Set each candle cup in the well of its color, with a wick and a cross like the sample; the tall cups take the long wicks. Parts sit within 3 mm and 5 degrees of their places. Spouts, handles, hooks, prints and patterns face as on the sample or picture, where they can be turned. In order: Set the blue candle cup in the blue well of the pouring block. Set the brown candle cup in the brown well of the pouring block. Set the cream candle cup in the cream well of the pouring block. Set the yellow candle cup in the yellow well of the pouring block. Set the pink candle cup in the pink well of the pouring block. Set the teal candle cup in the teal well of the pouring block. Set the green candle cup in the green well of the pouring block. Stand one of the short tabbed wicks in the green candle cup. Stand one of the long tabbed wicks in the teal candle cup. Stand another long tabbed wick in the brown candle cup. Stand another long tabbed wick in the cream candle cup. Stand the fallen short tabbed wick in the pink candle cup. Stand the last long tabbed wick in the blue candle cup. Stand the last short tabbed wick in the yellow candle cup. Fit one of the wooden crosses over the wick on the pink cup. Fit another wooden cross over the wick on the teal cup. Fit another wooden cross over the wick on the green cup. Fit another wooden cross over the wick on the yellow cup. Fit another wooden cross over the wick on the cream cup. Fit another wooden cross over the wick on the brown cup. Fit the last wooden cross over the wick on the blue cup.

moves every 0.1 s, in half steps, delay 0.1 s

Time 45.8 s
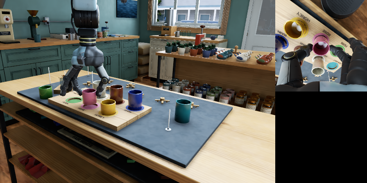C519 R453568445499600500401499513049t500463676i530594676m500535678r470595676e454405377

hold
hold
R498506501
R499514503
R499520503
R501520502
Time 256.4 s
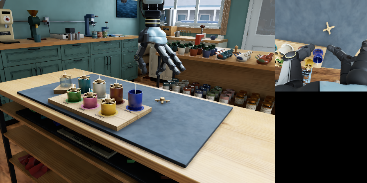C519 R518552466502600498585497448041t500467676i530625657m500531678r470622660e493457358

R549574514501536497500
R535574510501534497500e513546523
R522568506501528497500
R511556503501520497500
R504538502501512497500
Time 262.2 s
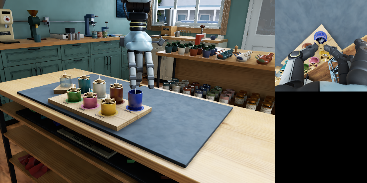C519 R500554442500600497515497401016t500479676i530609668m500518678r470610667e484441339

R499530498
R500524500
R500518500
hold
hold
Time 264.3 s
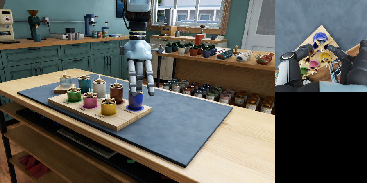C519 R500561442500600497515497401055t500457675i530622659m500535678r470622659e486444340

Ri500501499
hold
hold
Ri500504497
R500498500
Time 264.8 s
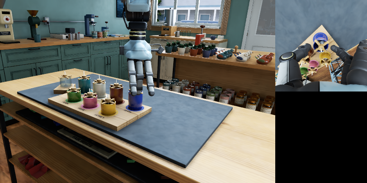C519 R500561442500600497515497401064t500455676i530621660m500542678r470624657e486444340

Ri500503497
R500494500
R498486501
R498476501500498500500
R500456500500494500500
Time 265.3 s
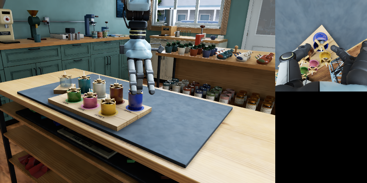C519 R500560442500600497515497401064t500455676i530625657m500542678r470624657e485443340

R500438500500488500500e486480483
R492424502502478499500
R480420502503468501500
R466420505501464502500
R455426509501462502500
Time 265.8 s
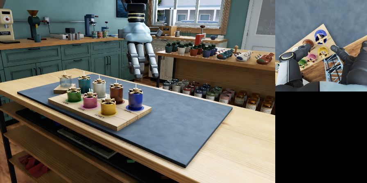C519 R498544442501600498529498404064t500455676i530625657m500542678r470624657e481437335

R445434513501462502500
R438440512501464502500
R437448510501466502500
R440456511501468502500
R449466511501474502500
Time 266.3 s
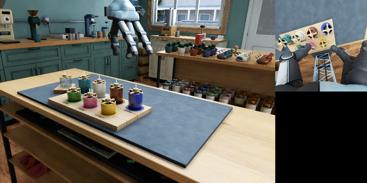C519 R484527445501600499558499419064t500455676i530625657m500542678r470624657e477431333

R457478508499480503500
R472496507499488503500
R487506505501494502500
R496508500501498502500
hold
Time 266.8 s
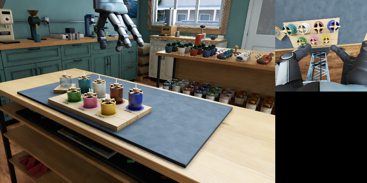C519 R475523447501600500570500429064t500455676i530625657m500542678r470624657e476430334

hold
hold
hold
hold
hold
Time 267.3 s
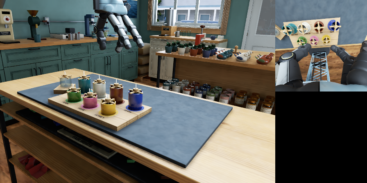C519 R475523447500600500571500429064t500455676i530625657m500542678r470624657e476431334

hold
hold
hold
hold
hold
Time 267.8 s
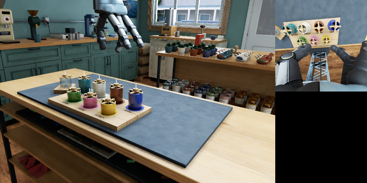C519 R475523447500600500571500429064t500455676i530625657m500542678r470624657e476431334

done
